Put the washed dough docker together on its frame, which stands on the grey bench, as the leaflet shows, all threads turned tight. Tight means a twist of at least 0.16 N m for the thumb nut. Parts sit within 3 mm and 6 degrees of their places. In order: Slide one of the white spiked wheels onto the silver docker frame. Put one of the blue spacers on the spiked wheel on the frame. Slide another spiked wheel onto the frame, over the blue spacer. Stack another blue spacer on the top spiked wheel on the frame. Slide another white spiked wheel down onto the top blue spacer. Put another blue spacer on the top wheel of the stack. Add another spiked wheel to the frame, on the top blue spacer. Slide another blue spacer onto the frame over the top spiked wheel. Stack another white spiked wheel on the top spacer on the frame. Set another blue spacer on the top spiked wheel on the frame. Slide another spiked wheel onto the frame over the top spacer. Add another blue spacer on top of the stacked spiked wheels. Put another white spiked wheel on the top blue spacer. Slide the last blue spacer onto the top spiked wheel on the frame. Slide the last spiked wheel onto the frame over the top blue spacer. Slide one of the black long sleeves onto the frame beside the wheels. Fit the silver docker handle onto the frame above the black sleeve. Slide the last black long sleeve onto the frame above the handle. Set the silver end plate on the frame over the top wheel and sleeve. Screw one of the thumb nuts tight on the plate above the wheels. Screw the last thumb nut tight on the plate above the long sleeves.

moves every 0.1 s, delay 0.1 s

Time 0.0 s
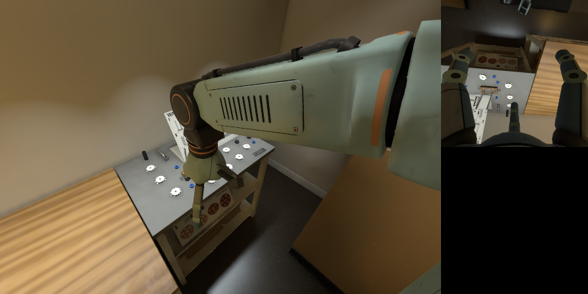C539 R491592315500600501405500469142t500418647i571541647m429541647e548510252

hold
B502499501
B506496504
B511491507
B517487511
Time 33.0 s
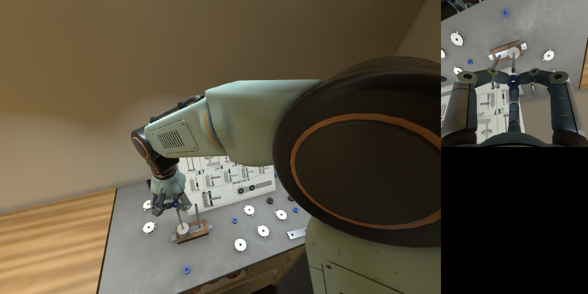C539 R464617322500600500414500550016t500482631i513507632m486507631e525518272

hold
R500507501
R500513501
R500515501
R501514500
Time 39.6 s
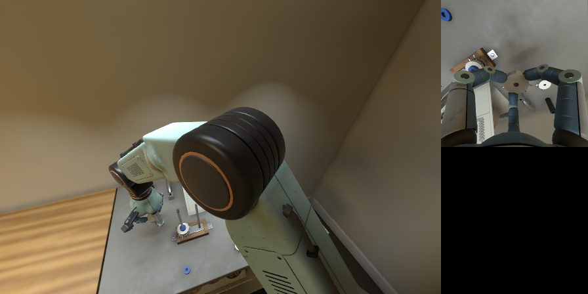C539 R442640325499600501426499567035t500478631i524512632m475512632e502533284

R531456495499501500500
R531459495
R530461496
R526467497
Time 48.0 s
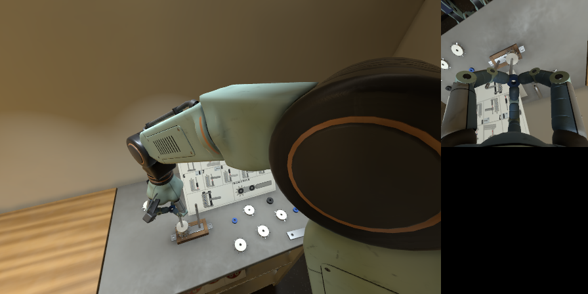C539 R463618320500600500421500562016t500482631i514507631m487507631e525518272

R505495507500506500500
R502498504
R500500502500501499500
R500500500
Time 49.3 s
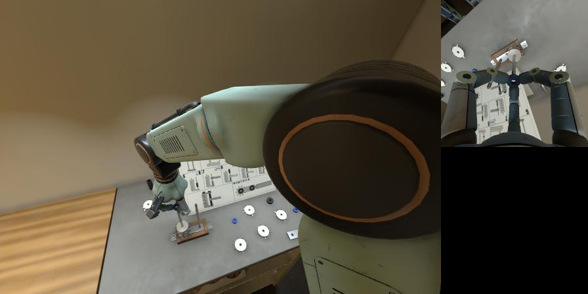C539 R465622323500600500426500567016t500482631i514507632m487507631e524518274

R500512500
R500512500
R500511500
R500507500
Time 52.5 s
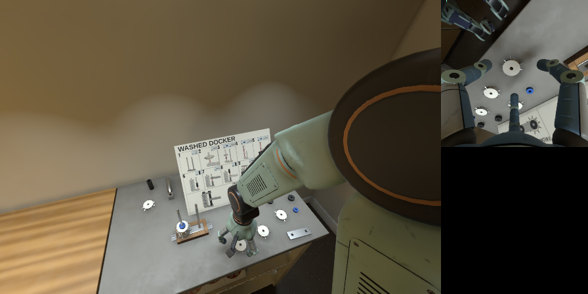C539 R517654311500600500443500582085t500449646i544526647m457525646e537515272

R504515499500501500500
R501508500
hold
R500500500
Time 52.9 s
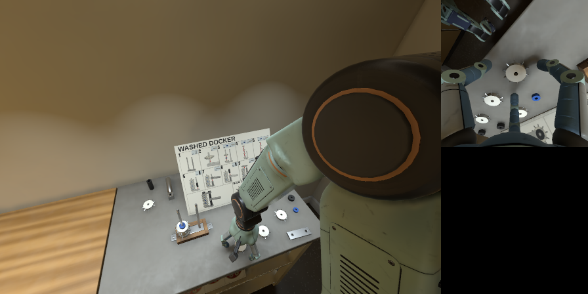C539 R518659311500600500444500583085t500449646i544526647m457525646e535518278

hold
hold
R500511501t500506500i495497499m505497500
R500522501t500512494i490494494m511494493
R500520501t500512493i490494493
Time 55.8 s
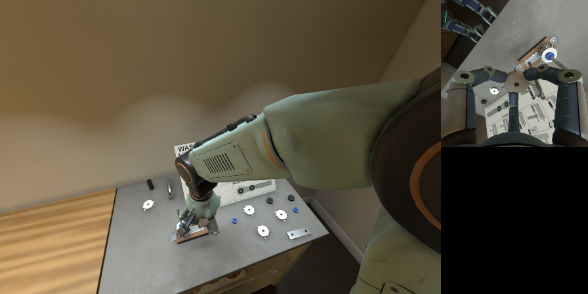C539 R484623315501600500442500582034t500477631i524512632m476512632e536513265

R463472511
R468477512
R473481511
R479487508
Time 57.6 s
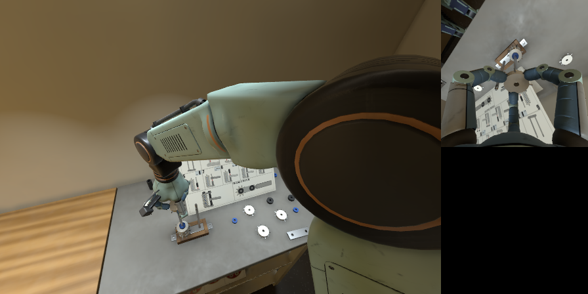C539 R466620321500600500442500581034t500477632i524512632m476512632e526517272

R500513500
R500512500
R500512500
R500511500
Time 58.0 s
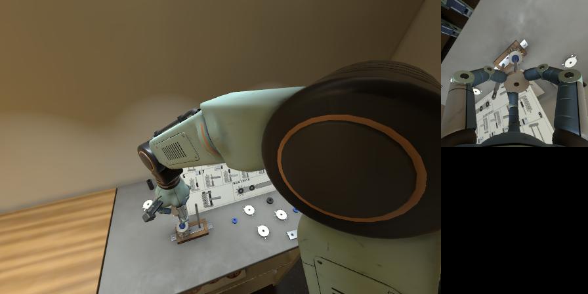C539 R466626321500600500442500581035t500477632i524512632m477512632e523519274

R500507500
hold
hold
hold
R500520500t500502499i493498497m507497496
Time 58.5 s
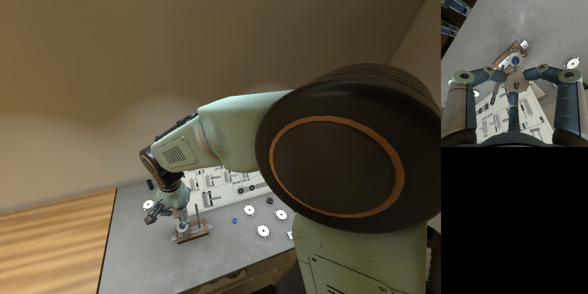C539 R466628321500600501442499581035t500477632i524512632m477512632e523519275

R500538500t500499500i499500500m501500500
R500539500t500498500i502501500m498501500
R500526500t500496500i504502500m497502500
R500507499t500493501i504503502m496504501
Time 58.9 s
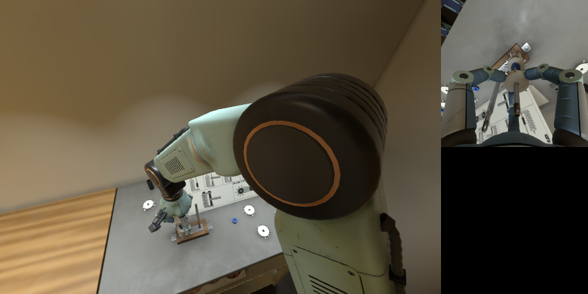C539 R466641321500600500442500581038t500476632i526512632m475512633e517523280

R500487500i503504502m497504500
R500470500t500495501i500502500
R500460500i499501499m500501500
R500454500
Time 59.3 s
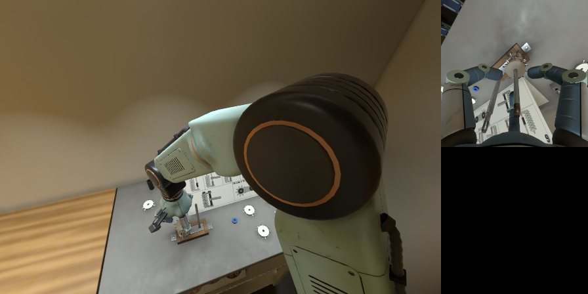C539 R466634321500600501442499581048t500469633i528515633m472516633e522520276

R503455500499499499500
R519470501499494499500
R536491503500490500500
R544509503500488500500
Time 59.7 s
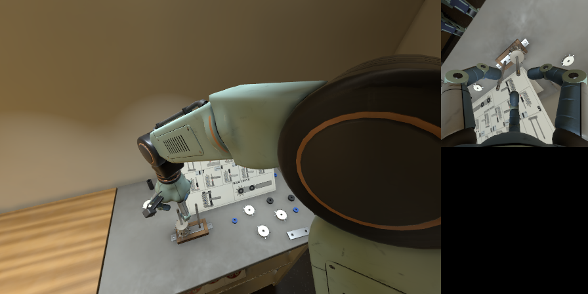C539 R469619321500600500439500579048t500468633i528515633m472516633e528517271

R544522502500487500500
R539531503500488500500
R536535506500490499500
R534536510500494499500
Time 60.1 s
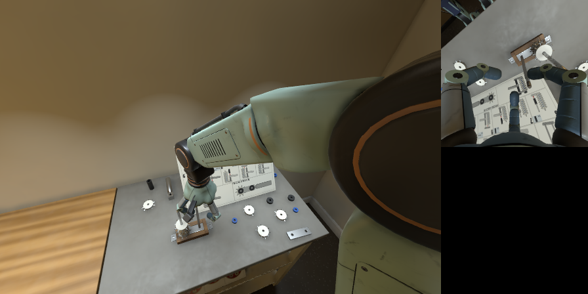C539 R489629323499600500424499565048t500468633i528515633m472516633e534515270

R532536513
R531537515
R530538516501502500500
R527536516501504500500
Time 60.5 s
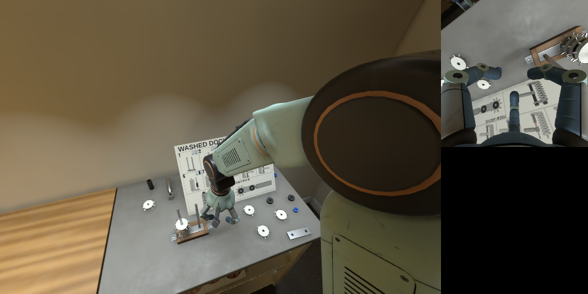C539 R502643328500600500422500562048t500468633i528515633m472516633e533518277

R523534514500504499500
R518531511500503499500
R513527508501502500500
R508521504501502500500
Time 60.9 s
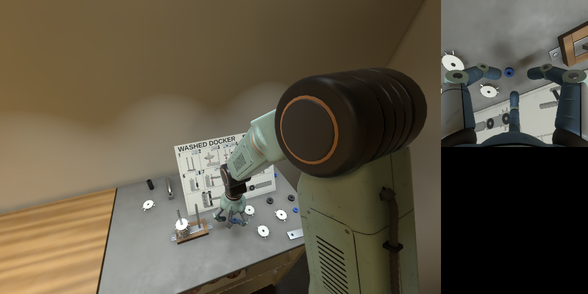C539 R512659334500600500425500566048t500468633i528515633m472516633e531525291

R504516501
R501509500
hold
hold
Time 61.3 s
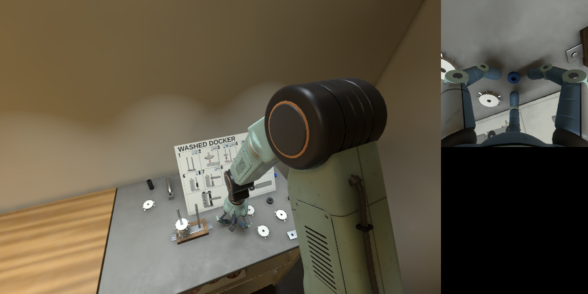C539 R514665335500600500426500568048t500468633i528515633m472516633e530527295

hold
hold
R500506500t500511500i490495500m510494500
R500511500
R500508500t500511500i489494500m511494500
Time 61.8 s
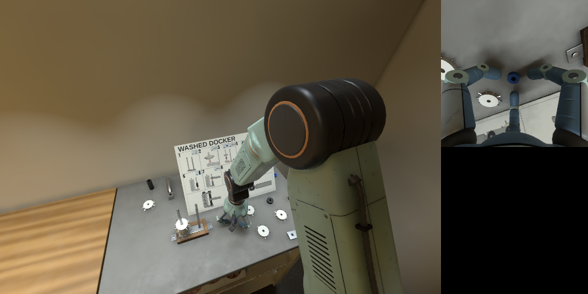C539 R514666335500600500426500568044t500470633i526515633m474515633e530528295

Rt500511499i489494499m511494499
Rt500510500i490494500m510495500
Rt500508500i495497500m505497500
Rt500498498i497498497m503498497
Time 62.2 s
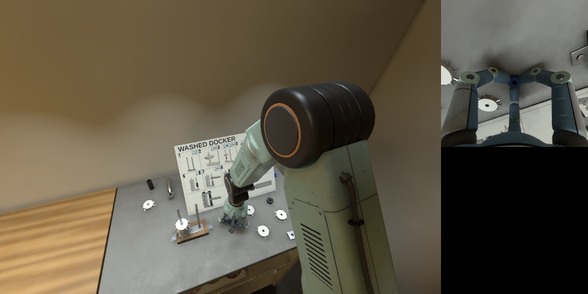C539 R514668335500600500426500568017t500484633i514508633m486508633e529529297

R500501500t500503494i491494491m510494491
R499495500t500507491i485491486m515491486
R498485500t500510492i485492488m514492488
R494474496500499500500t500509494i486493490m514492490
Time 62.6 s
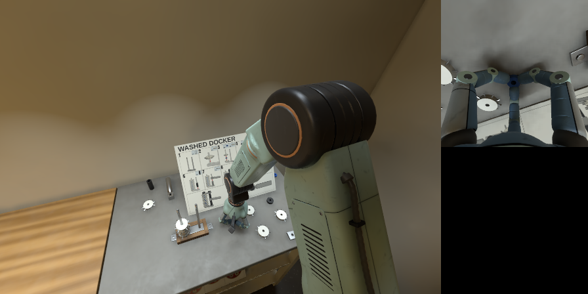C539 R514667335500600500426500568016t500482631i514507632m487507632e530528296

R488466493500498500500
R481461489500497500500
R475459486500496500500
R472458484499496500500
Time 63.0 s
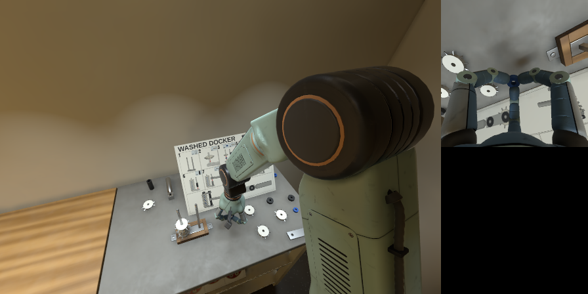C539 R507651331500600501424499565016t500483631i514507631m487507632e532519281

R472459485499496500500
R471460486
R469461487
R466462490500501500500
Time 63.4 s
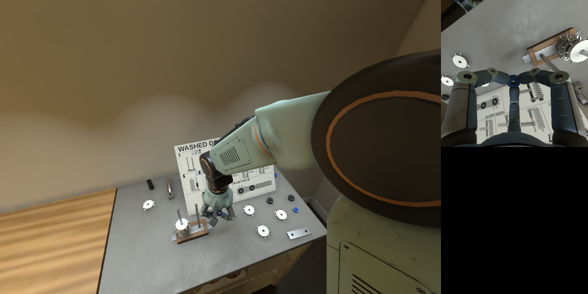C539 R497635326500600501421500562016t500483631i514507631m487507632e534515272

R463465493500502500500
R461473496499503500500
R459481498499504501500
R462489500499503501500t500509495m514491489
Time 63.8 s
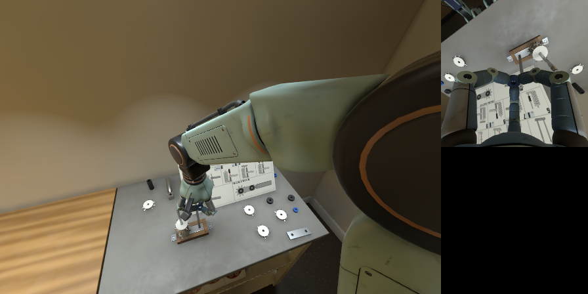C539 R479620322501600500423500564016t500483631i514507631m487507632e532515269

R469494500499502500500
R476496500
R482497501500501501500
R490499500
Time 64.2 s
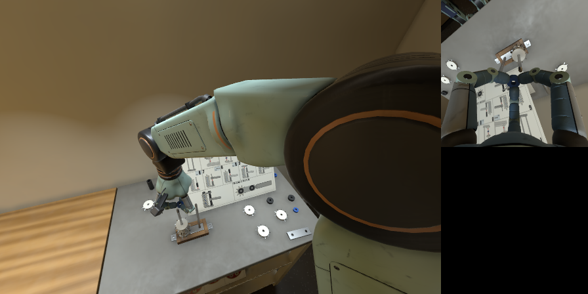C539 R467617322501600500425501566016t500482631i514507631m487507632e527517272

R497500500
hold
hold
hold
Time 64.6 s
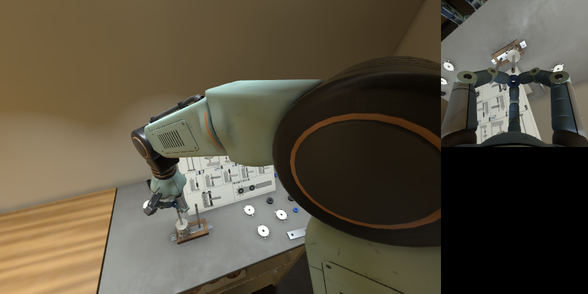C539 R464617322500600500426500567016t500482631i514507631m487507632e525518272

hold
hold
R501507501
R501514501
R500515501
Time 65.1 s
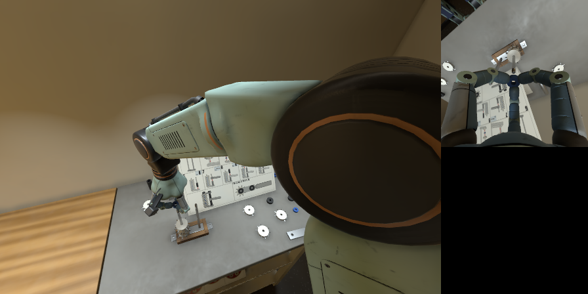C539 R465619322500600500426500567016t500482631i514507631m487507632e525518273

R500514500m513490489
R500513500
R500512500
R500512500
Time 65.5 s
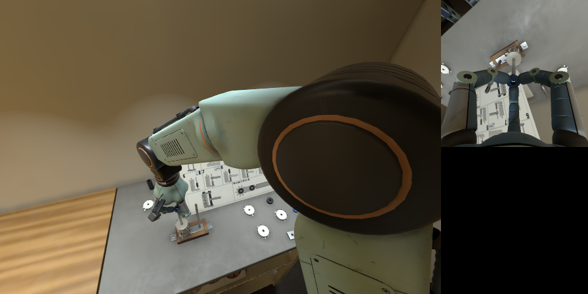C539 R465625322500600500426500567016t500482632i513507631m486506632e523519275

R500511500
R500507500
hold
hold
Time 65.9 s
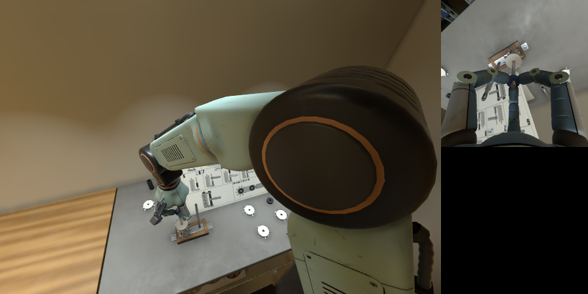C539 R465628322500600500426500567016t500482632i513507631m486506632e522520276

Ri487492490
R500503500t500507496i490494493m511493492
R500520500t500502499i496498498m504497498
R500536500t500499500i501501500m499500500
R500537500t500497500i503502500m497502500
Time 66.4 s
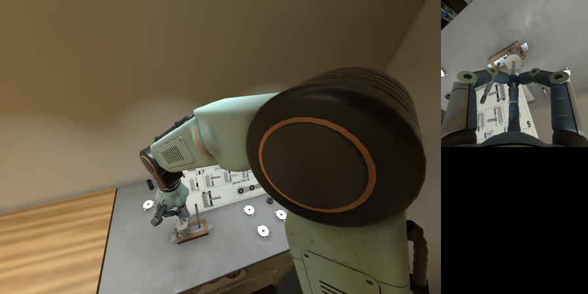C539 R465632323500600500426500567016t500482632i513507632m486506632e520521277

R500526500t500495500i505503500m495503500
R500505500t500485502i516510502m484510502
R501485499t500482510i523513514m477514514
R500467499t500475514i521512513m479514513
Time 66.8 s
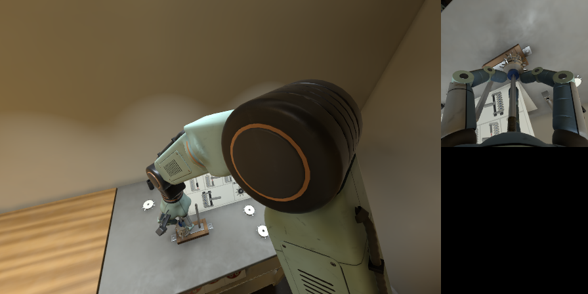C539 R465642322500600500426500567030t500475633i519511632m480510633e517524280

R499456500m486509509
R497451501500502500500t500490505i509505504m492506503
R492455503500504499500t500497501
R478480508500509499500m497502501
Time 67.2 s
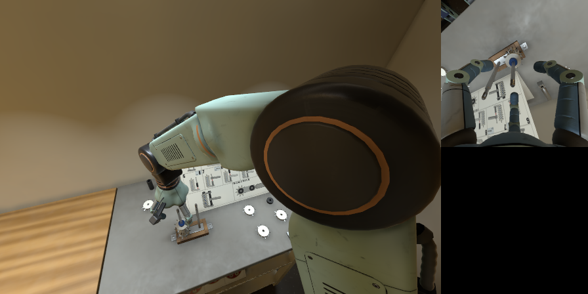C539 R464625323499600500426500568079t500451647i540523645m459523646e523519275

R464508514500514500500t500498499
R459525520500512500500
R460530524500508500500t500499500
R463532526500505500500
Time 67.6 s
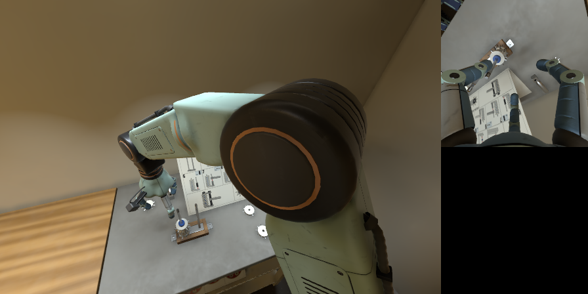C539 R449625329501600500439500579085t500449646i544525647m456526647e510528283

R465534527
R465535528501502501500
R466534528
R468534527
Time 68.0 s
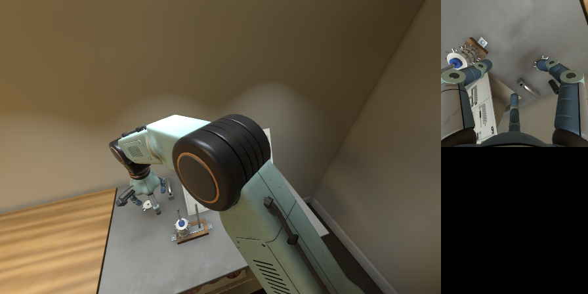C539 R436637339501600499442501582085t500449646i544525647m456526647e499541291

R470534524
R476532520500501501500
R483529515
R490524509
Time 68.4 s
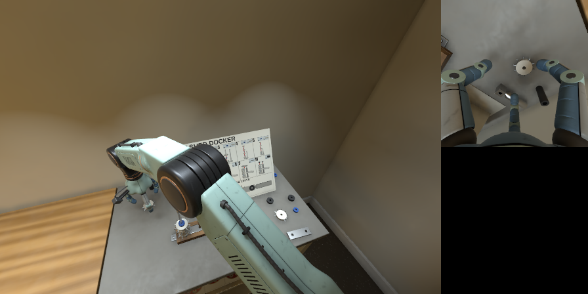C539 R423651349501600499443501582085t500449646i544525647m456526647e487561299

R495519504
R498510502
hold
R500500500
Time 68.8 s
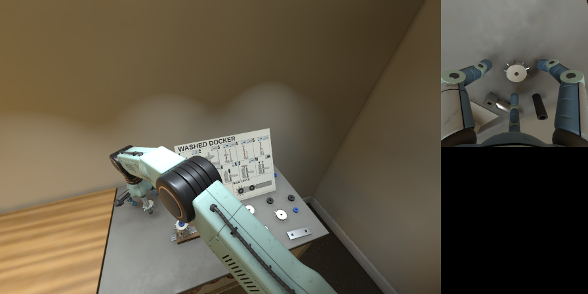C539 R420659352500600499443501583085t500449646i544525647m456526647e484569301

hold
hold
R500511501t500506500i495497500m505497500
R500522501501499500500t500512494i490494493m510494494
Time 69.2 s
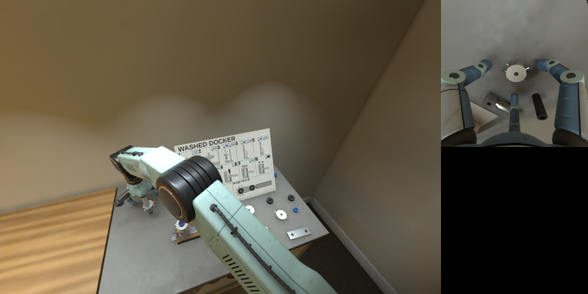C539 R420659352500600500443500582085t500449646i544525647m456526647e484568301

R500520501t500512493i490494492m510494493
R500512500500500500500t500511490i489494487m511493488
R500509499t500513491i489494491m512493491
R500508499i490494494m511493493
